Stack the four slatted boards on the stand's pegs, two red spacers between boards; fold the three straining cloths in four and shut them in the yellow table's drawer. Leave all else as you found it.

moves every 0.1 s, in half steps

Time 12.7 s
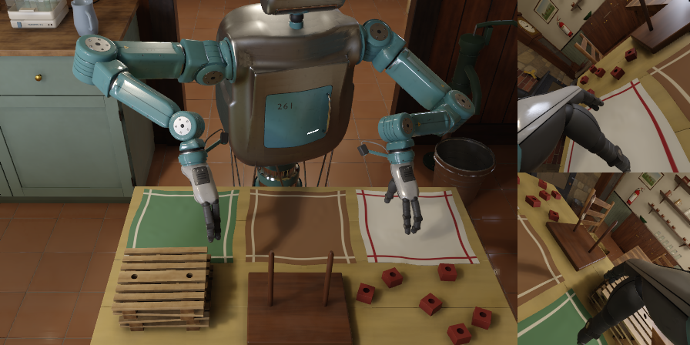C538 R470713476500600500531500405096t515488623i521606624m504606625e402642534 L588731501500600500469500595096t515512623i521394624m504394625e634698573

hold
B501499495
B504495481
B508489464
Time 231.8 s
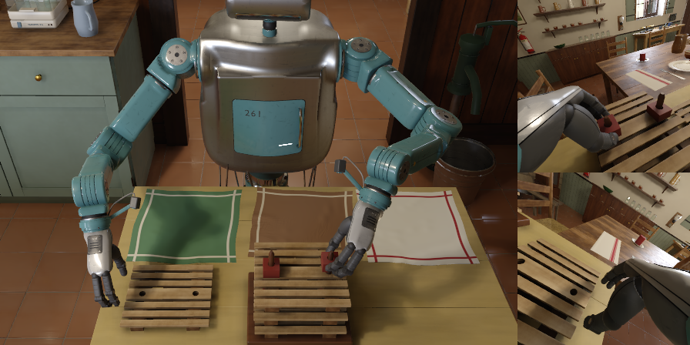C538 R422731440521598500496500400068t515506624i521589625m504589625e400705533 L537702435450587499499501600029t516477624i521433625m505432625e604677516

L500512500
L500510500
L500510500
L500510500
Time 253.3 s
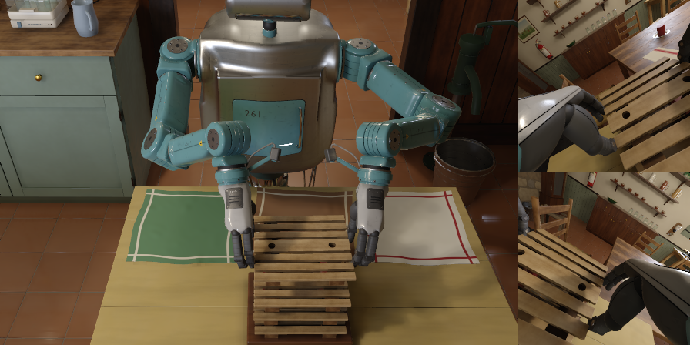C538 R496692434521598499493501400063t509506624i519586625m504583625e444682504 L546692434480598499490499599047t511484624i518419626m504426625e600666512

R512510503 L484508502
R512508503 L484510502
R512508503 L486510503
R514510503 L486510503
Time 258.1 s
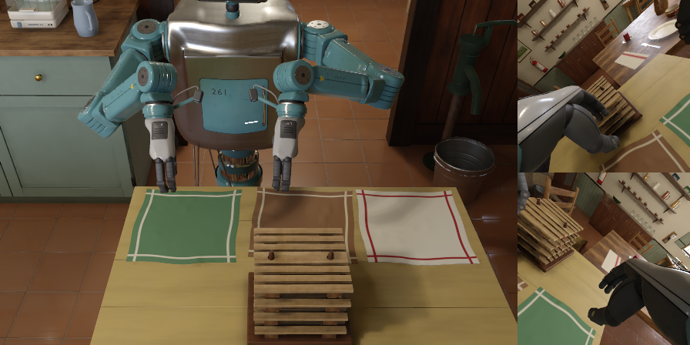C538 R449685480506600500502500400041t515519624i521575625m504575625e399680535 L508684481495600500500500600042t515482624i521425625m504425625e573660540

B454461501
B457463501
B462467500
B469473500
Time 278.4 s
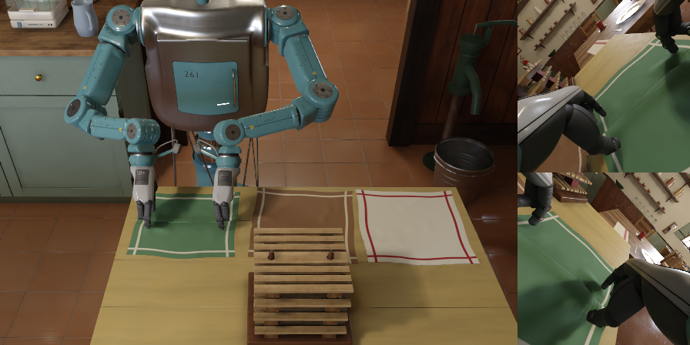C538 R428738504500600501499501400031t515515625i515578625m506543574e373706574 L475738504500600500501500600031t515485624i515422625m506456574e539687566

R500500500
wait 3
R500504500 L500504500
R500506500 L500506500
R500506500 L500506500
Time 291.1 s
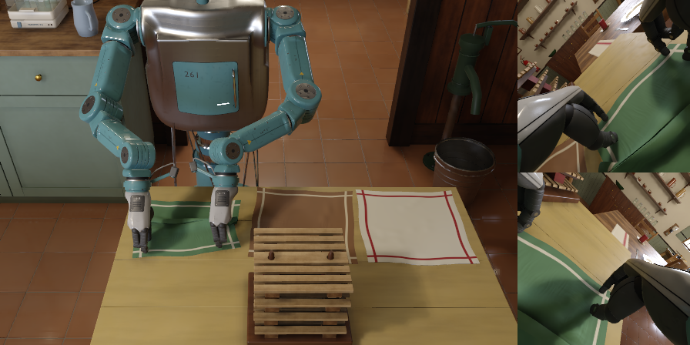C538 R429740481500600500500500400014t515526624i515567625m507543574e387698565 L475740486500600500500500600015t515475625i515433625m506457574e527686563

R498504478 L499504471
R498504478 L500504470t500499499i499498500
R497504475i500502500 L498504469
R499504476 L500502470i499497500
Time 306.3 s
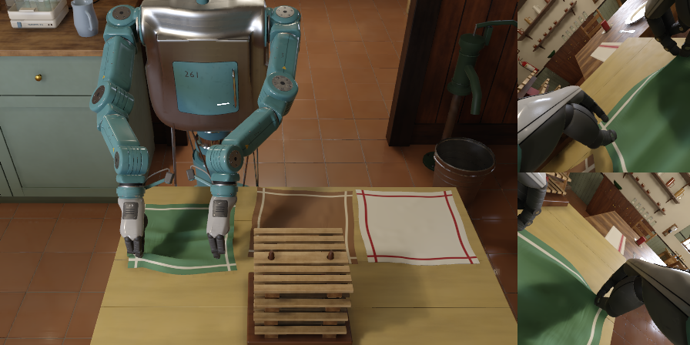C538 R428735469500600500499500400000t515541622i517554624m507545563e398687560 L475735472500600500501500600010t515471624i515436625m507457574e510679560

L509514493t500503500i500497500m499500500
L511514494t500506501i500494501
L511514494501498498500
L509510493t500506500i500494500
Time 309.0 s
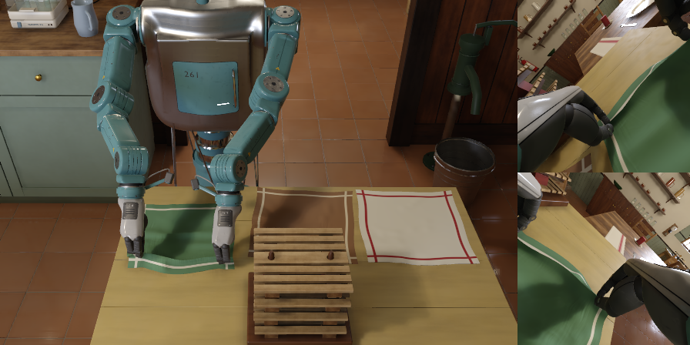C538 R428735469500600500499500400000t515541622i517554624m507545563e398687560 L478740470500600501500499600000t516460621i517445622m507457571e504680561

Li503517493m500500497
L500502500i503518492m500500497
L502504501t502480491i503519492m500500497
Lt502481492i503518492m500500497
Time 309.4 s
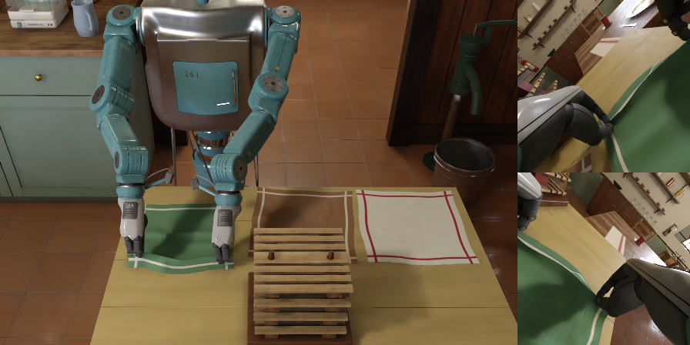C538 R428735469500600500499500400000t515541622i517554624m507545563e398687560 L478740470500600501500499600000t516460622i517445623m507457568e504680561

L500506500t501483493i501516493m500500497
Lt500481492i499518492m500500497
Lt501479491i501520491m500499498
L502506501500500500500t502478490i503521490
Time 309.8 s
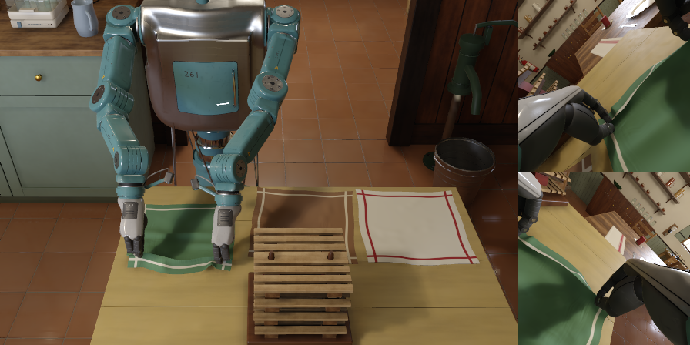C538 R428735469500600500499500400000t515541622i517554624m507545563e398687560 L478740470500600500500500600000t518460622i522446623m507456564e504680561

Lt500477490m500499499
L504506502t502476489i501521489m500499499
hold
hold
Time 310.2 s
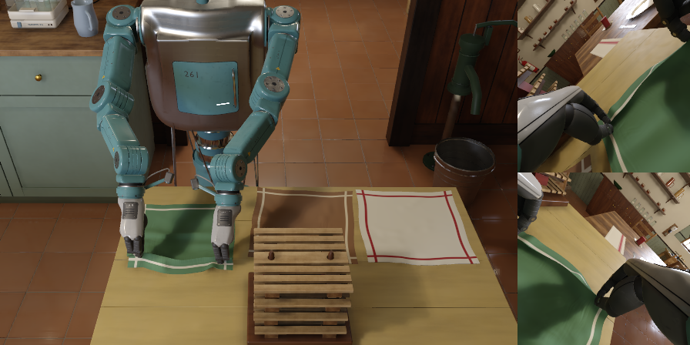C538 R428735469500600500499500400000t515541622i517554624m507545563e398687560 L477740470500600500500500600000t515460622i518446623m507455563e505680561

hold
R501496498 L504496502
R500490500 L504484502
R501482503 L502470501i503522489
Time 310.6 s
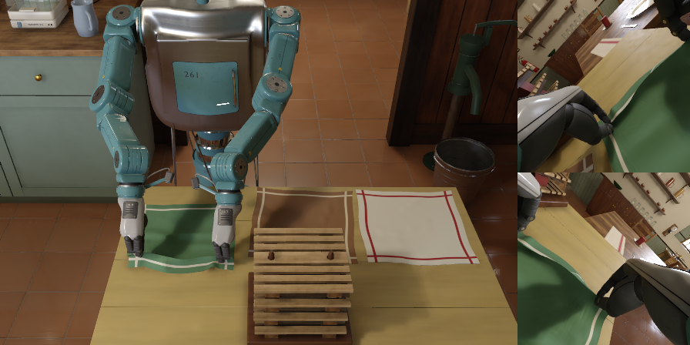C538 R429734469500600500499500400000t515541622i517554624m507545563e398686560 L478739471500600500500500600000t515460622i518445623m507455563e507680561

R498476504 L499460502
R500474504 L498460504
R500476506 L502462505
R500478506 L500464506
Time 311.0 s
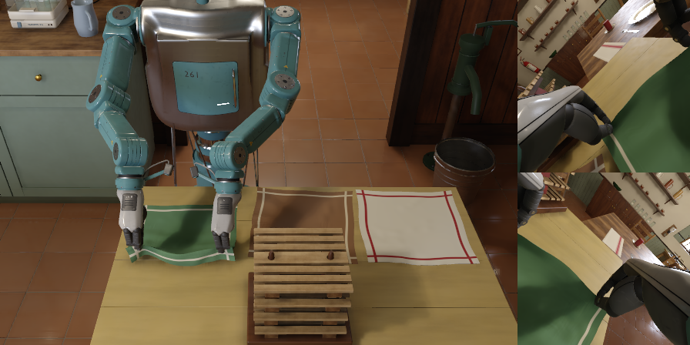C538 R428729470500600500499500400000t515541622i517554624m507545563e396686560 L478732471500600500500500600000t515460622i517445623m507455563e512678560

R499476508 L499466508e523482497
R502474512 L499468513
R502472516503498499500 L502468516
R499472523 L502470522
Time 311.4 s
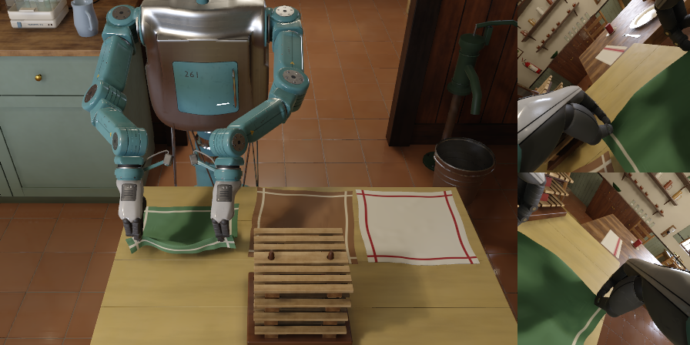C538 R429724472500600500499500400000t515541622i517554624m507545563e393686560 L478724473500600500500500600000t515460622i517445623m507455563e518675559

R499470528500500500500 L499470528
R500472532 L500472532
R500474537 L498474536
R497480538 L500478537
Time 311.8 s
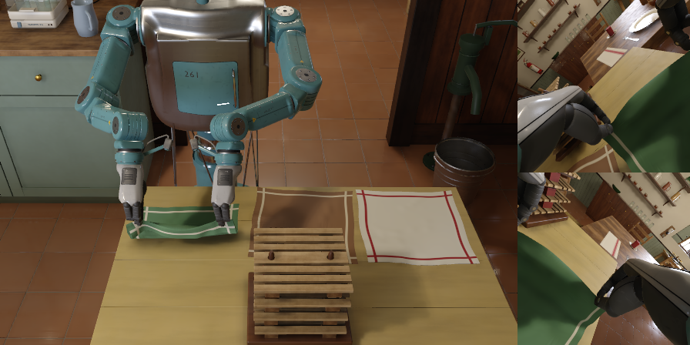C538 R428717480500600500499500400000t515541622i517554624m507545563e387689561 L478717481500600500500500600000t515460622i517445623m507455563e527674560

R500484537 L500484537
R500490537 L500492537
R500498537 L500498537
R498502536e476510510 L499504539
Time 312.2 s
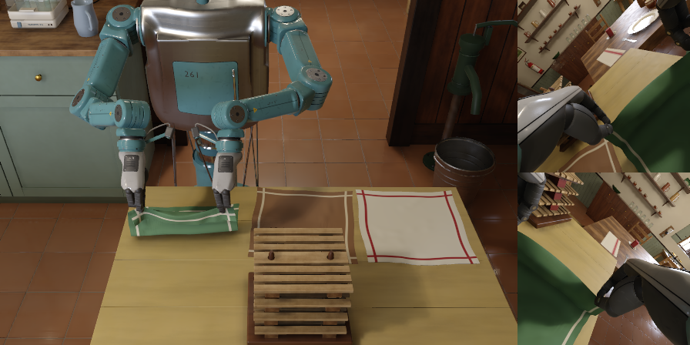C538 R428714488500600500499500400000t515541622i517554624m507545563e382692564 L478715489500600500500500600000t514460622i517445623m507455563e533674561

R499504539 L499506539
R501508539 L499508539e525502508
R501510539 L499510539
R499512539 L499512539
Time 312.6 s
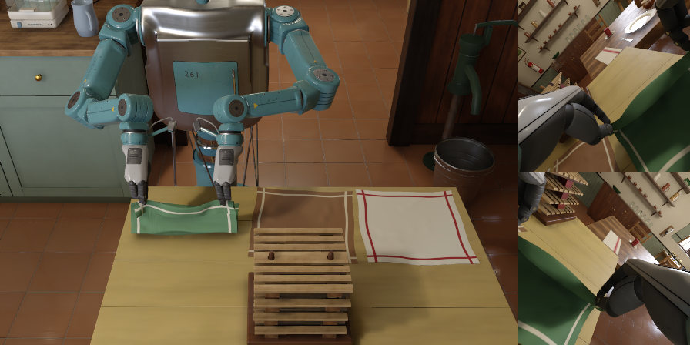C538 R428716496500600500499500400000t515541622i517554624m507545563e377696566 L478716496500600500500500600000t514459622i517445623m507455563e538676563

R500512537 L499512539
R499514534 L501514535
R500518530 L499518530
R499522528 L499522528
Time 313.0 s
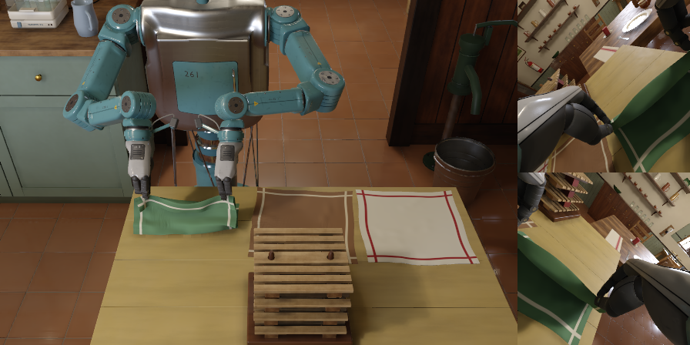C538 R428719504500600500499500400000t515541622i517554624m507545563e374700570 L478720505500600500500500600000t514459622i517445623m507455563e542678565

R499526528 L499526528
R500528526 L500530526
R502530522 L499530523
R499526517 L499524517
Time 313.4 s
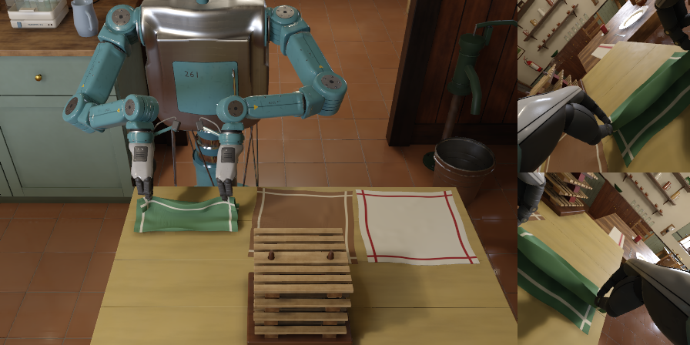C538 R428724509500600500499500400000t515541622i517554624m507545563e372704573 L477725510500600500500500600000t514459622i517445623m507455563e544682567

R500518511 L500516511
hold
hold
R500500500 L500500500
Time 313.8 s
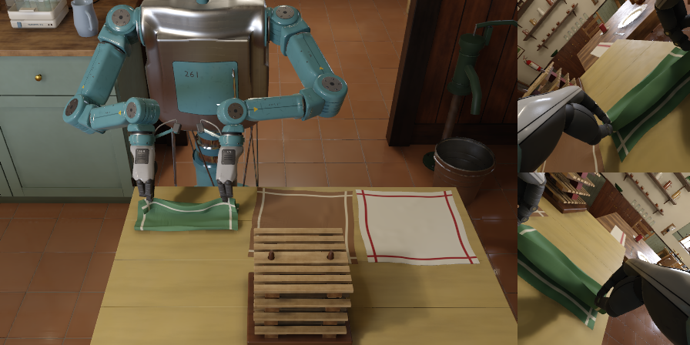C538 R428727511500600500499500400000t515541622i517554624m507545563e372705575 L477728512500600500500500600000t514459622i517445623m507455563e544684567

hold
hold
R501488498 L500490496
R500476494 L499476491
R500464485 L499462487e498474490
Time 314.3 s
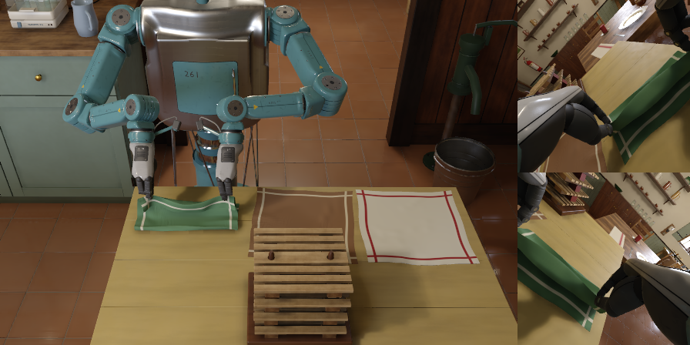C538 R428724510500600500499500400000t515541622i517554624m507545563e372704574 L477724511500600500500500600000t514459622i517445623m507455563e544682567

R499458480 L499456480
R500458478 L499458476
R501462477 L499460476
R501468472 L500466474499502502500
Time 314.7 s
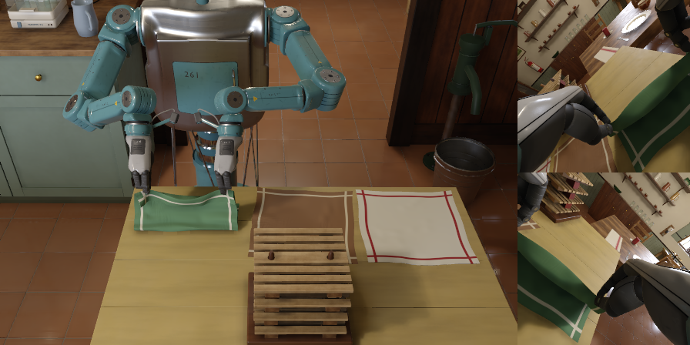C538 R428715505500600500500500400000t515541622i517554624m507545563e375699569 L477715506500600500500500600000t514459622i517445623m507455563e542677565

R499472471499500502500 L499472471
R501478470 L500478470
R501484470 L500482468
R500490468 L500490468
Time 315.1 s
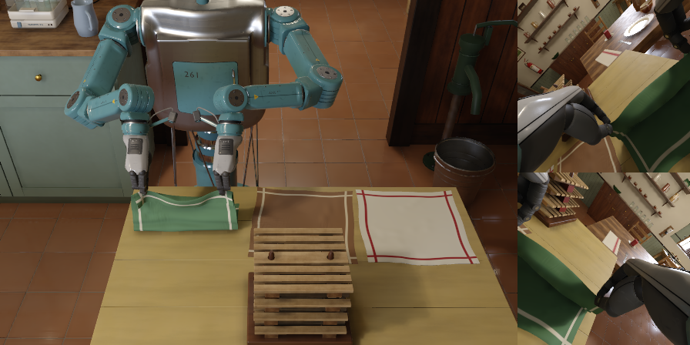C538 R428711499500600500499500400000t515541622i517554624m507545563e378695566 L477711499500600501501499600000t514459622i517445623m507455563e539674563

R499494465 L501496466
R500500463e511480489 L500500463
R501504461 L501502461
R500508463498500499500 L500508463
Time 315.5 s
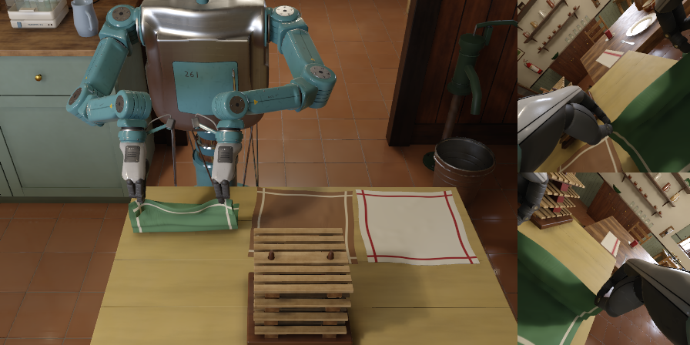C538 R428711490500600501500501400000t515541622i517554624m507545563e381691563 L477711491500600501501499600000t514459622i517445623m507455563e535673562

R501514466 L501516466
R500522470 L500524468
R501530472 L501528470
R501532472 L500532474
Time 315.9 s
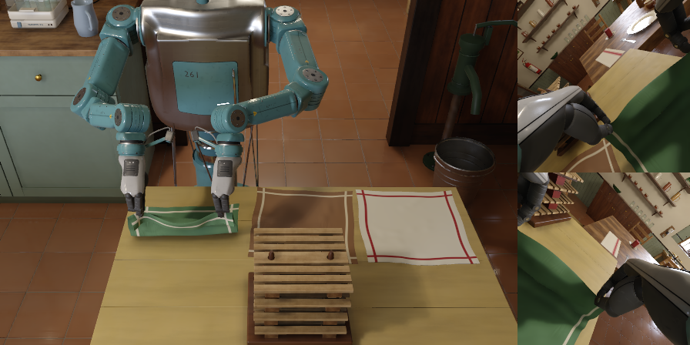C538 R429716484500600500500500400000t515541622i517554624m507545563e384690562 L477716484500600501501499600000t514459622i517445623m507455563e530674561

R501532472 L500534474
R501532472 L501532472
R501530472 L501530472
R501528472 L499528471
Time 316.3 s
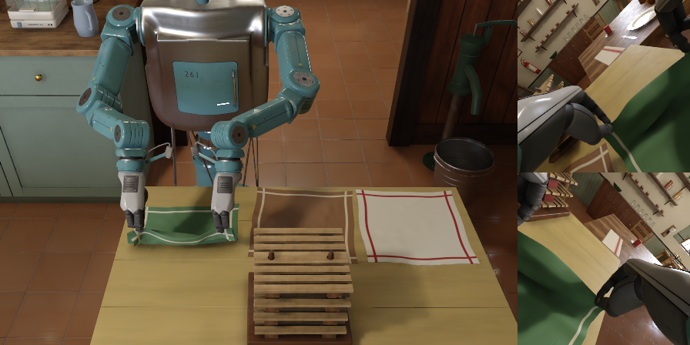C538 R428723478500600500500500400000t515541622i517554624m507545563e388690562 L477723479500600501501499600000t514459622i517445623m507455563e524677560

R501528472 L501528472
R500528474 L500528474
R502526475 L499528476
R499520480 L499522480
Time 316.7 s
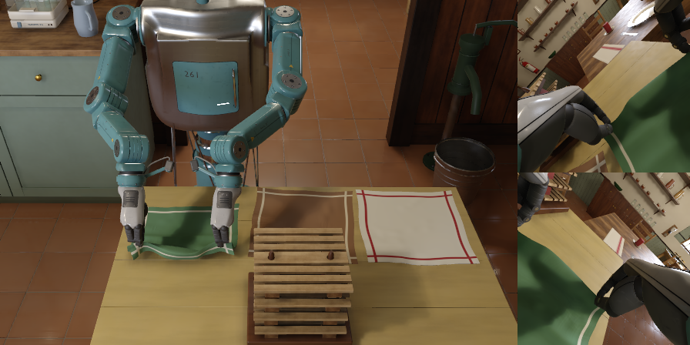C538 R429729472500600500500500400000t515541622i517554624m507545563e394688561 L477729473499600501501499600000t514459622i517445623m507455563e516678560

R499514487 L501514487
L500506494
hold
R500500500
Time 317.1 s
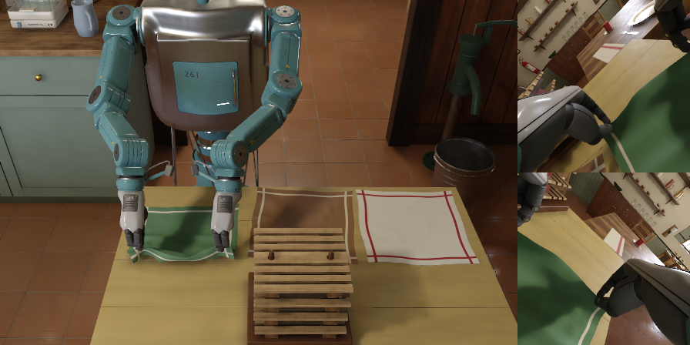C538 R429730471500600500500500400000t515541622i517554624m507545563e396687560 L477731471499600500501500600000t514459622i517445623m507455563e513678560

hold
Rt503523490i504478489
Rt502514494i503486494m499500502 Lt503485494i502514494m500500502
Rt501497500i500502500m499499507 Lt502502500i500499500m500501504
Rt500485502i498513502 Lt501514502i499487502m500501509
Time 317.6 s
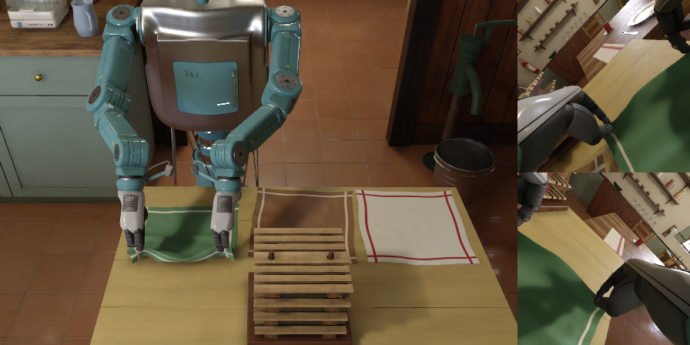C538 R429730471500600500500500400000t516540622i517555624m506544567e396687560 L477731471500600500501500600000t514460622i516445624m507456566e513678560

Rt499483502i498515502 Lt501517502i499485502m500501506
Ri498513501m500500502
Ri499505500m500500502 Lt500506500i499495500m500500502
Rt500498500i499501500m500500502 Lt500501500i500499500
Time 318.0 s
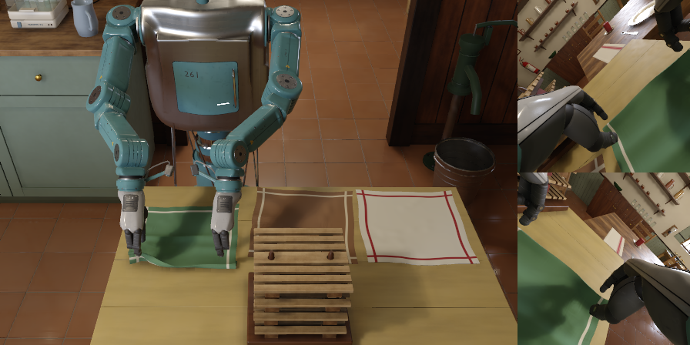C538 R429730471500600500500500400017t515524624i515570625m506543571e396687560 L477731471500600500501500600017t515475624i515430625m507456572e513678560

Rm500500502 Lm500500502
R500498500i500499500m500500502 L500498500i500501500m499500502
R501496498m500500502 L499496497
R499492497t500501500m500500502 L499490497m500500502
R500486500 L500486500
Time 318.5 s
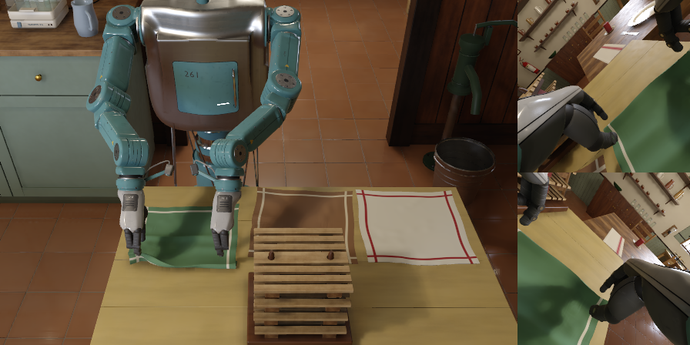C538 R429730471500600500500500400017t515524624i515569626m506543573e396686560 L477730471500600500501500600017t515475624i515431625m506457573e512677560

R500478506 L501480507
R500472515 L500472515
R499474528 L500472526e546490499
R499478539 L499476539
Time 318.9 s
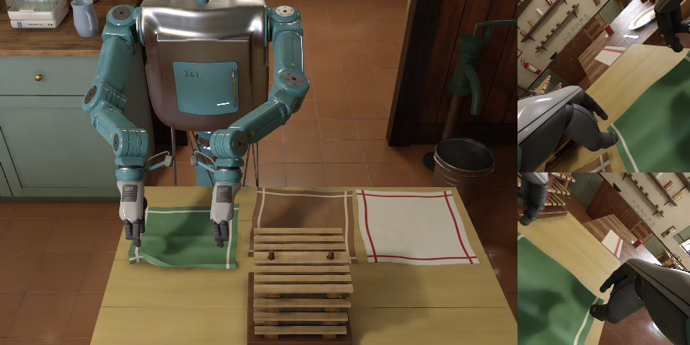C538 R429724474500600500500500400016t515525624i515569626m506543574e392688561 L477724474500600500501500600016t515475624i515431625m507457574e519676560

R500488548 L500488548
R499500549 L501500550
R500508541 L500508543
R500512530e476514510 L499510530
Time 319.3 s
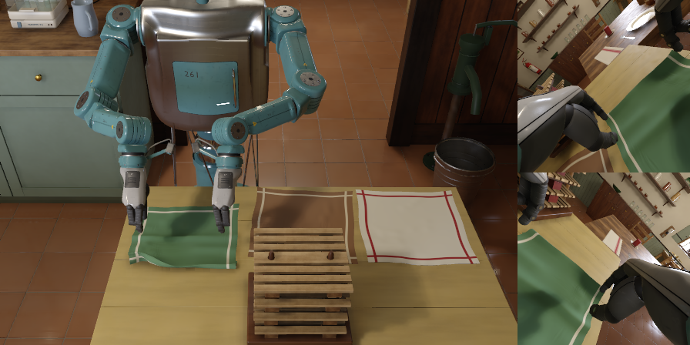C538 R428723484500600499500499400016t515525624i515569626m506543574e385694564 L477723484500600499501501600016t515475624i515431625m507457574e530678561

R499508517e485504505 L500508515
hold
hold
hold
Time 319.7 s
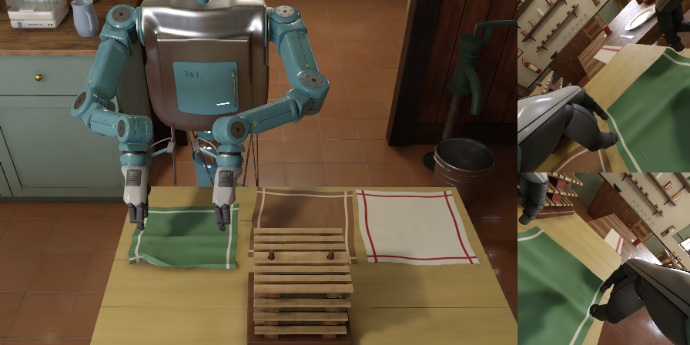C538 R428724486500600500500500400016t515525624i515569626m506543574e383695565 L477724486500600500501500600016t515475624i515431625m507457574e531678562

R500508500500498500500 L497508503500498500500
R500516500500496500500 L498516506500496500500
R500526500500496500500 L498526506500494500500
R503530499500494500500 L498532506500494500500
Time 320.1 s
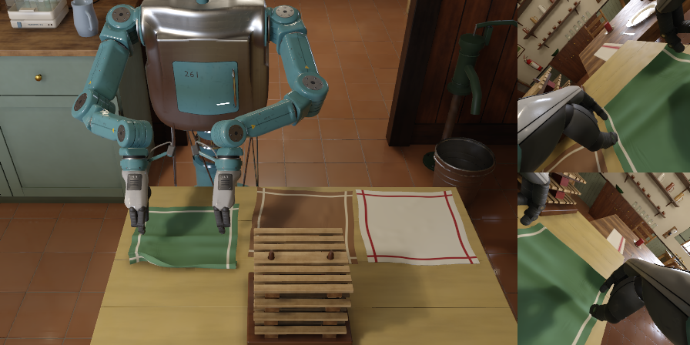C538 R429728486500600500502500400016t515525624i515569626m506543574e382696565 L477728487499600500498500600016t515475624i515431625m507457574e531680562

R503534499500494500500 L498534506500496500500
R500534500 L498534504500496500500
R500534500500498500500 L498534504
R500532500 L499532502
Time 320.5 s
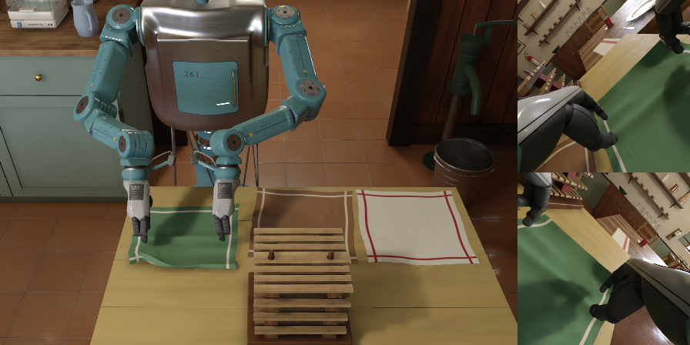C538 R429736486500600500505500400016t515525624i515569626m506543574e383699567 L477736488499600500495500600016t515475624i515431625m507457574e530684563

R500526500 L500524500
R500516500 L500516500
hold
R500502500 L500502500
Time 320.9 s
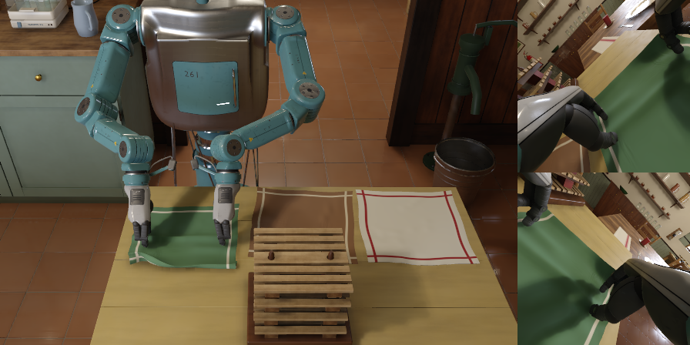C538 R429739486500600500505500400016t515525624i515569626m506543574e383700568 L477739488499600500495500600016t515475624i515431625m507457574e529686563

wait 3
R500502500 L500502500
R500504500 L500504500
R500506500 L500506500
R500506500 L500506500
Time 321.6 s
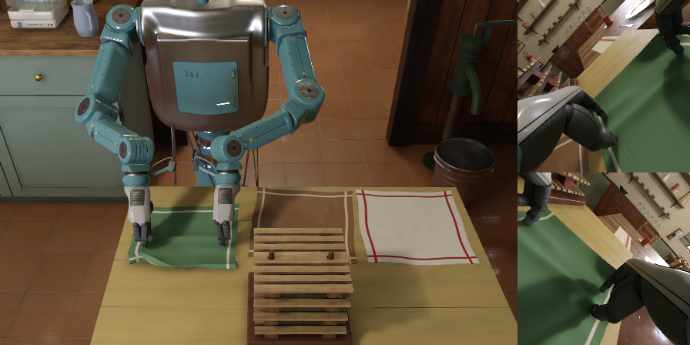C538 R429739486500600500505500400016t515525624i515569626m506543574e383701568 L477739488499600500495500600016t515475624i515431625m507457574e529686563

R500506500 L500504500
L500504500
R499506502 L500506500
hold
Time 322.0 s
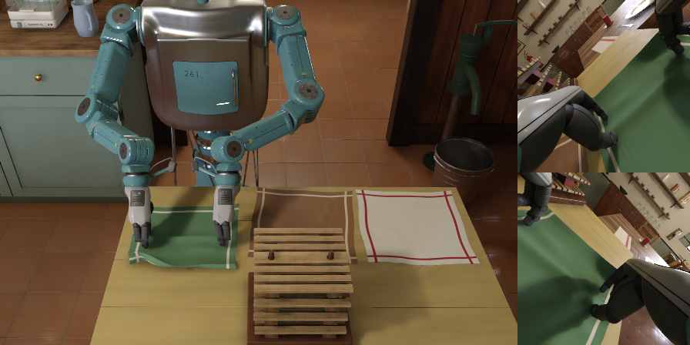C538 R429740486500600500505500400016t515525624i515569625m506543574e383701568 L477740488499600500495500600016t515475624i515431625m507457574e529686564

R500508500t500499500
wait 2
Rt500501501i500497500 Lt500498500i500502500
R500506500t500504500i500495500 Lt500496500i500504500
hold
Rt501507499i501494499 Lt500496499i500505499
